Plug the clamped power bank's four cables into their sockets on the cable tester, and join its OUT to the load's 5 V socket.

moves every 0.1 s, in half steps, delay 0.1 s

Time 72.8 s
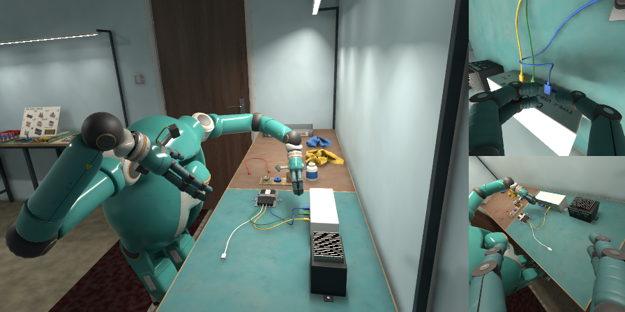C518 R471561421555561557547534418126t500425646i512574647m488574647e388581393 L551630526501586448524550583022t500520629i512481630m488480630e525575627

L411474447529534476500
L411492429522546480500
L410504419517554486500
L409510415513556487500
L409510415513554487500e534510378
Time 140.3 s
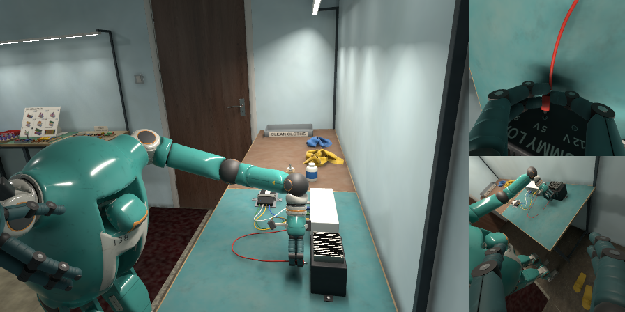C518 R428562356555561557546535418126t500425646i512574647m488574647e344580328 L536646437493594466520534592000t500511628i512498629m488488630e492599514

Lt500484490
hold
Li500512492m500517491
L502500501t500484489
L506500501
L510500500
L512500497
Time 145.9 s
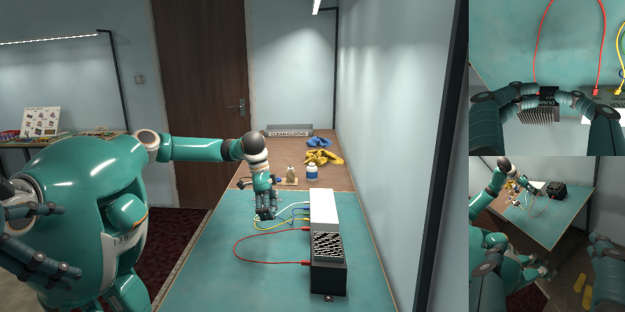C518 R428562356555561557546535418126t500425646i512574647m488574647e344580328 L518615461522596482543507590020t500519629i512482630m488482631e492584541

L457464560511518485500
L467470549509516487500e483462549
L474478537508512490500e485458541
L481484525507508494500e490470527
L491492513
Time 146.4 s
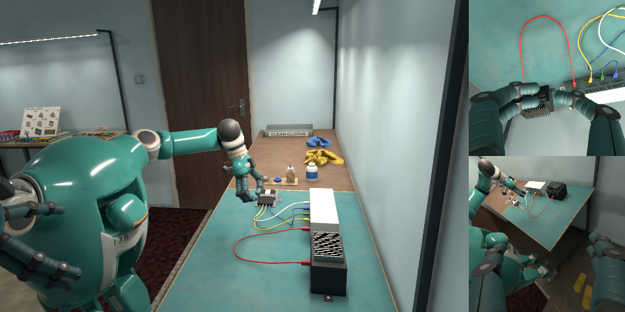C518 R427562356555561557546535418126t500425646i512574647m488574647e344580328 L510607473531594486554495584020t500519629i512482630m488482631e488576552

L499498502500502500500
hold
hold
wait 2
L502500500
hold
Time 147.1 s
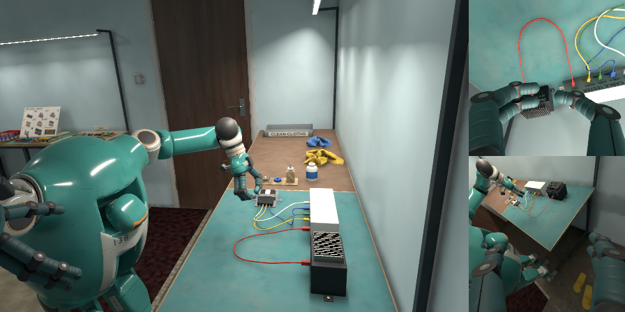C518 R428562356555561557546535418126t500425646i512574647m488574647e344580328 L509607474531594486555494583020t500519629i512482630m488482631e487574553

hold
hold
hold
hold
hold
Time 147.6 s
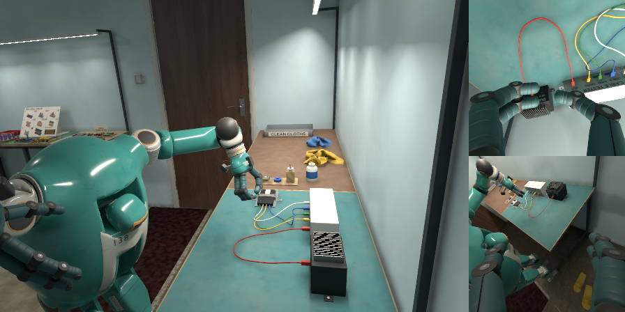C518 R428562356555561557546535418126t500425646i512574647m488574647e344580328 L510607474531594486555494583020t500519629i512482630m488482631e487574553

hold
hold
hold
hold
hold
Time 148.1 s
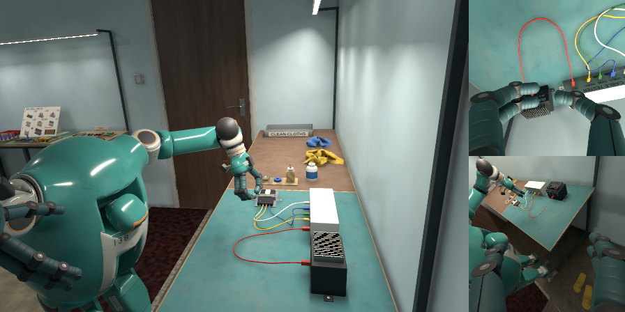C518 R428562356555561557546535418126t500425646i512574647m488574647e344580328 L510607474531594486555494583020t500519629i512482630m488482631e487574553

done
